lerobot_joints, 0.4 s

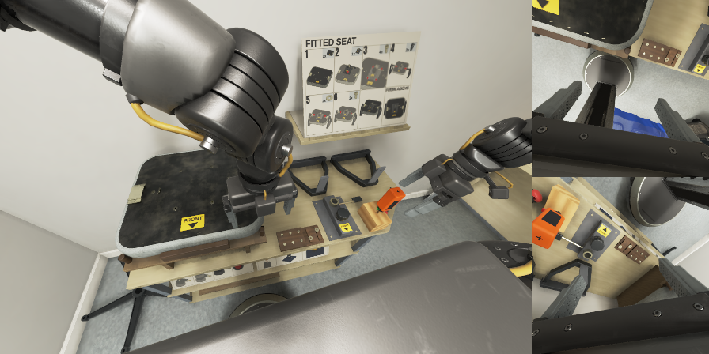R joints 52 106 -48 132 -70 24 75, 288 -473 342, 12 34 -93, -77 62 13, 110. L joints 137 -12 -107 119 -43 28 -134, 310 -60 398, 0 0 -100, 0 -100 0, 110. Torso joints 813. Base. Head -15 50. Camera 124 -20 754, 62 -17 -77, -26 -97 0
{"right_j1.pos": 52.1, "right_j2.pos": 105.7, "right_j3.pos": -48.2, "right_j4.pos": 131.6, "right_j5.pos": -69.9, "right_j6.pos": 23.8, "right_j7.pos": 74.9, "right_grip.pos": 100, "left_j1.pos": 137.4, "left_j2.pos": -11.8, "left_j3.pos": -106.9, "left_j4.pos": 118.7, "left_j5.pos": -43.0, "left_j6.pos": 27.9, "left_j7.pos": -134.5, "left_grip.pos": 100, "t1.pos": 812.9, "forward.pos": 0.0, "left.pos": 0.0, "turn_left.pos": 0.0, "pan.pos": -15.0, "tilt.pos": 50.0}

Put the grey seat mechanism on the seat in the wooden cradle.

{"right_j1.pos": 69.1, "right_j2.pos": 96.1, "right_j3.pos": -64.8, "right_j4.pos": 132.5, "right_j5.pos": -72.8, "right_j6.pos": 21.1, "right_j7.pos": 50.3, "right_grip.pos": 100, "left_j1.pos": 137.7, "left_j2.pos": -11.6, "left_j3.pos": -106.8, "left_j4.pos": 118.6, "left_j5.pos": -43.1, "left_j6.pos": 28.4, "left_j7.pos": -134.6, "left_grip.pos": 100, "t1.pos": 810.3, "forward.pos": -0.1, "left.pos": 0.0, "turn_left.pos": 0.0, "pan.pos": -15.0, "tilt.pos": 50.0}
